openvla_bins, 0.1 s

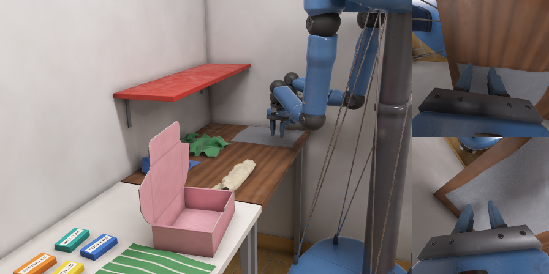R 441 -78 2029, 4 95 32, -74 25 -63, 35. L 342 -15 1855, 4 95 31, -84 -13 52, 36. Base. Camera 642, -5 -95 -31

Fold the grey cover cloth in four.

132 129 130 130 149 135 91 133 129 130 128 126 127 96 128 128 128
